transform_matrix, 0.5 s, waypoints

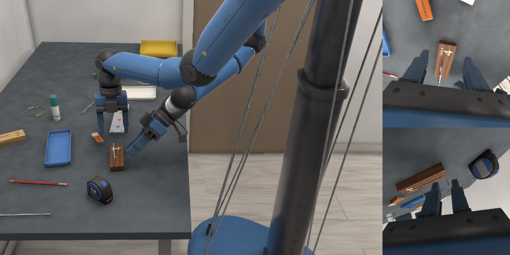R 427 41 849, 69 32 -65, -17 95 28, 22. L 494 -45 866, -2 9 -100, -98 -18 0, 64. Base. Camera 278 1012 1546, -2 -84 -53, -100 1 3
right matrix: -0.703 -0.172 0.690 0.427 0.079 0.945 0.316 0.041 -0.707 0.277 -0.651 0.849; gripper: 0.022
left matrix: 0.179 -0.984 -0.015 0.494 -0.980 -0.180 0.086 -0.045 -0.087 0.000 -0.996 0.866; gripper: 0.064
base: 0.000 0.000 0.000

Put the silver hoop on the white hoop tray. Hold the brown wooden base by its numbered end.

right matrix: -0.704 -0.171 0.689 0.434 0.080 0.945 0.317 0.042 -0.706 0.278 -0.652 0.846
left matrix: 0.178 -0.984 -0.015 0.492 -0.980 -0.178 0.085 -0.045 -0.087 -0.001 -0.996 0.856
